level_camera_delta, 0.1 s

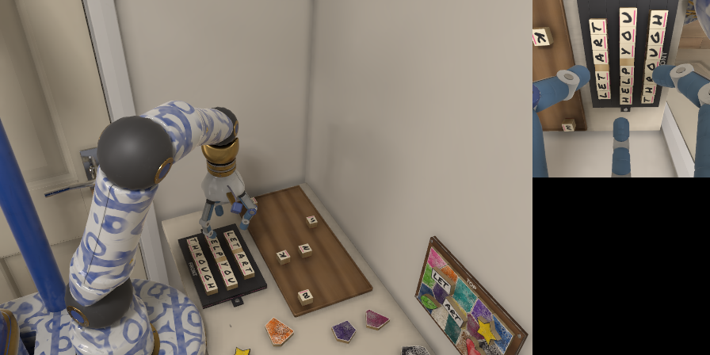R -99 771 823, -1 100 0, -99 -1 14, 65, tips 0 -41 147, 35 20 147, -35 20 147. Camera 934, -1 62 79, 100 1 0

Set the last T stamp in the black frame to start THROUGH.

R503500498500500500501t500500500i500500500m500500500
